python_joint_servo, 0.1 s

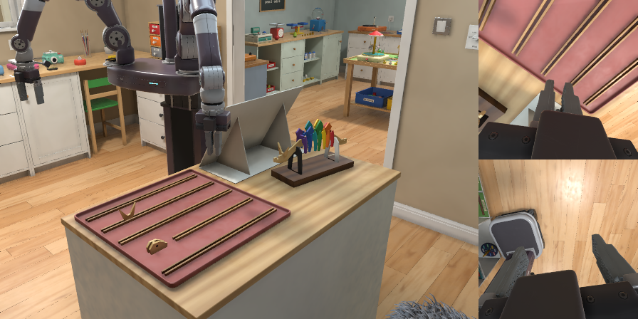R joints 43 21 32 100 0 27 -43, 323 -432 198, 0 0 -100, 0 -100 0, 94. L joints 43 34 30 83 -1 33 -27, 365 478 167, -1 0 -100, 28 -96 0, 14. Torso joints 786. Base. Camera 1382 1152 650, -80 -46 -39, -50 87 0
right.servo_j([0.750, 0.365, 0.551, 1.754, -0.001, 0.472, -0.749])
right.gripper.move(0.094)
left.servo_j([0.757, 0.587, 0.531, 1.455, -0.011, 0.576, -0.466])
left.gripper.move(0.014)
torso.move(0.786)
base.move(0.000, 0.000, 0.000)

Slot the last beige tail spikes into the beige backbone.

right.servo_j([0.751, 0.365, 0.551, 1.754, 0.000, 0.472, -0.751])
left.servo_j([0.672, 0.573, 0.576, 1.502, 0.002, 0.500, -0.549])
